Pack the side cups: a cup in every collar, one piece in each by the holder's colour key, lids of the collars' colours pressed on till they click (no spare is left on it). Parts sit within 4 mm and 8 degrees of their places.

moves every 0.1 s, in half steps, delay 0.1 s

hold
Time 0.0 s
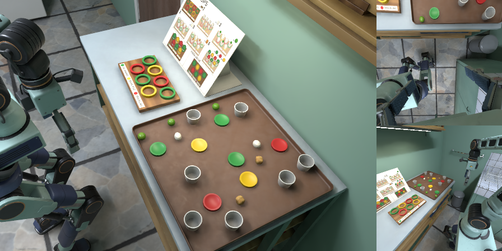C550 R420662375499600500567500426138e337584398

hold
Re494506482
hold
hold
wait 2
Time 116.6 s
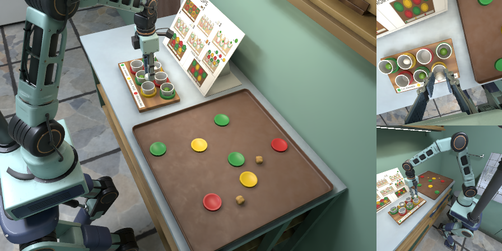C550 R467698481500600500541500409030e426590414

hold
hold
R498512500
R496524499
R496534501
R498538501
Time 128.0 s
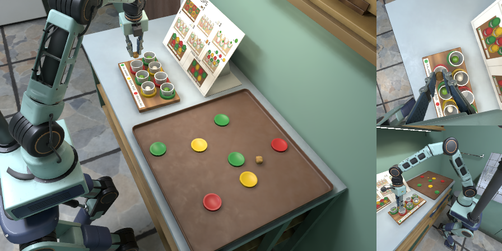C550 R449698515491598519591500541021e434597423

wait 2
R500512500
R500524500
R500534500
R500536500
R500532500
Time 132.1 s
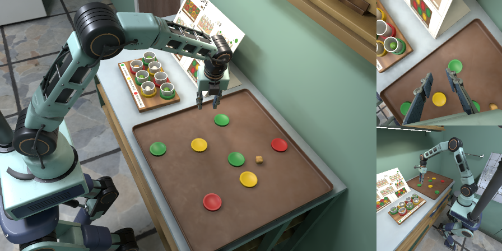C550 R526703443498598521600500507042e456599392

R578504427500510500500e537526485
R578506427500512498500
R578506429500510498500
R578506427498510500500
R580506428498510500500
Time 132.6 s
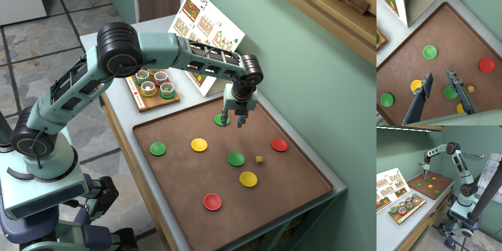C550 R548704423500598521600501497042e468608387

R575504430500508498500
R570504435500506498500
R562504443500506498500
R551504455
R537504466
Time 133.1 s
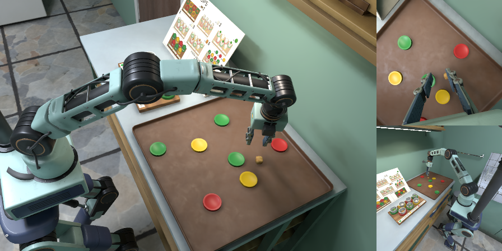C550 R566705406501598521600500492042e479623381

R524502479
R511500490
hold
R502500500
hold
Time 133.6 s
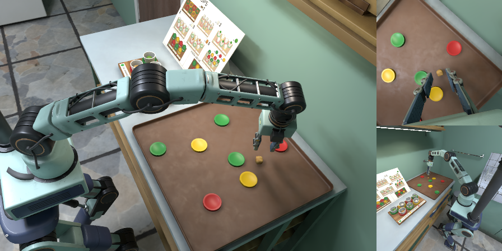C550 R569705403502598521600500491042e481627380

hold
hold
R498514500500496500500
R498530500500494500500
R498548500500490500500
R496556499500488500500
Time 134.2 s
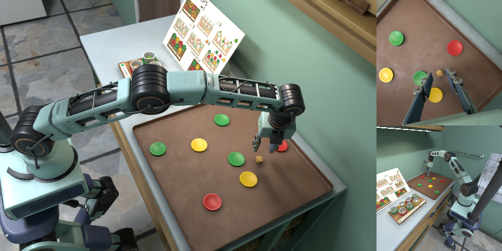C550 R569710403501598521600500495042e482628380

R498552500
R500538500498498500500
R500522500
R500512500500500500477
R500506500
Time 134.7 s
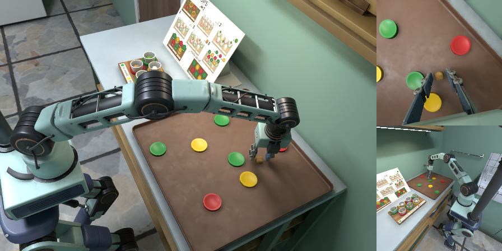C550 R568720403500598520600500499042e484632380

R500504500
hold
hold
hold
hold
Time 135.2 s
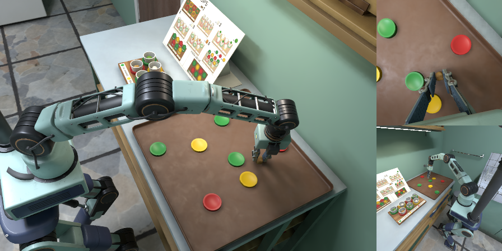C550 R568721403500598521600500499022e484632380

R500480500500500500496
R500456502
R497432505500504500500
R489424512500508502500
R470424529500516500500
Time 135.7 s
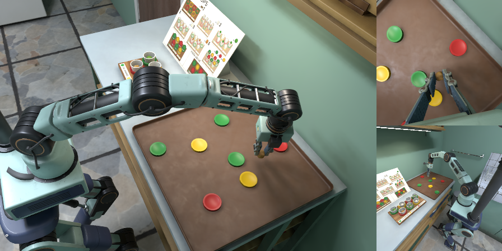C550 R567708404501598521600500496022e481626381

R450434549500520500500
R436456564500524500500
R428480572500526502500
R425494574501526502500
R425496574502526500500
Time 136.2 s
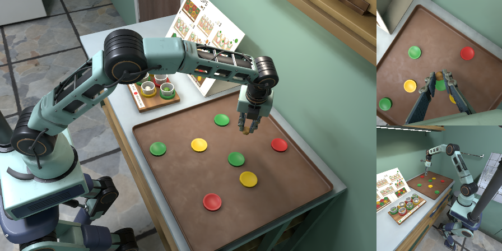C550 R550698422506598520597500474022e465606388

R425498576500528500500
R424498578500530502500
R425498576500530502500
R425498574502530500500
R425498576502530500500
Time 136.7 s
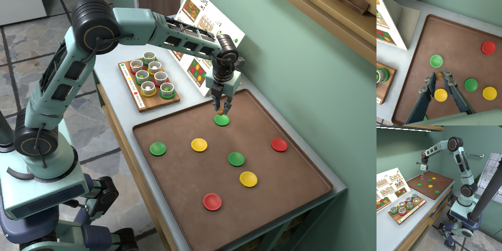C550 R530698442511598518585499448022e449595397

R424498578500530502500
R424500578500530502500
R424500578502528500500
R423498575502528500500
R425498576500528502500
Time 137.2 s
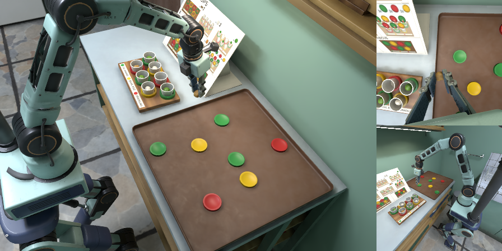C550 R509698463516598514568500427022e436590406

R424500578500528502500
R424500578500526500500
R425500576502524500500
R425500576502524500500
R431500569502520500500
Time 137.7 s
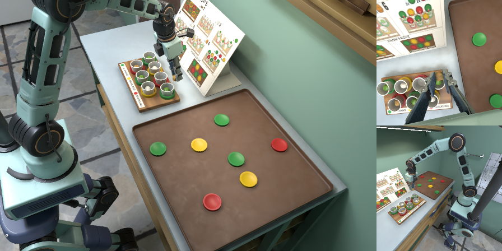C550 R489698484518598510548500412022e428591416

R439500561500514500500
R452500550502508500500
R464500536
R478500521
R489500512
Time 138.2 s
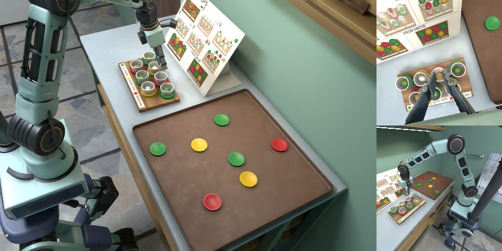C550 R477698496519598509542500409022e424592421

R497500503500500502500
hold
hold
hold
hold
R500512498
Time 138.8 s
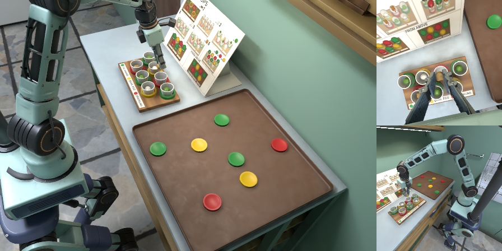C550 R476698497518598509542500409022e424592422

R501526496
R501536496
R500538498
R500534498
R500526500500500498500
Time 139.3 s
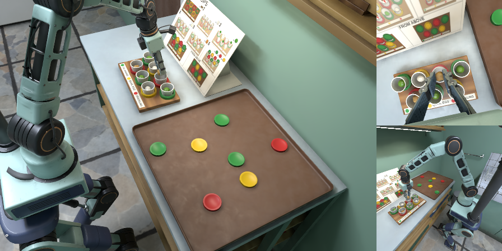C550 R477707496518598509542500409022e425594424

R500518500
R500510500500500500510
hold
R500502500
hold
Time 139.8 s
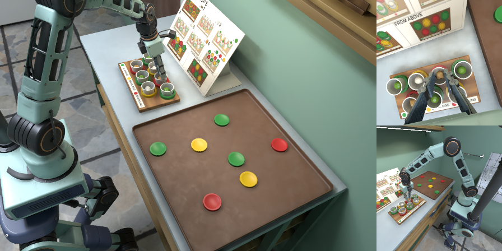C550 R477709496519598509541500409032e426595426

hold
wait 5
R492484500500500500468
R479472501
R462476503497492503500
R451490506494484509500
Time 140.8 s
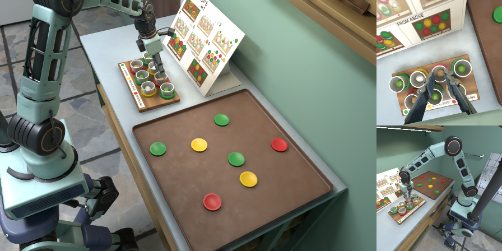C550 R473706496519598509542500409019e424593424

R451498506491478512500
R453500505490474516500
R460504504490474516500
R465504501490478514500
R467504502493482511500
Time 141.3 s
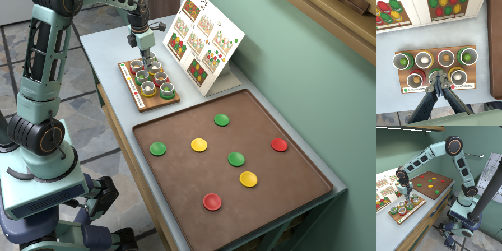C550 R461705497505600503561499421000e426595425

R475504502496486507500
R485504502497492505500
R494504500
R498504501
R498502500
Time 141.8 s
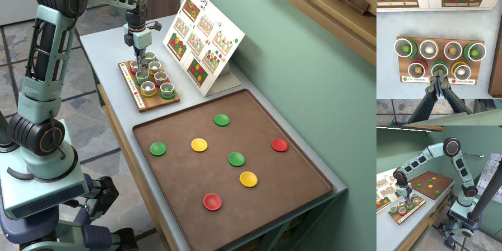C550 R456706498500600500568500426000e427596426

hold
hold
hold
R502510499
R503520497
R503526497
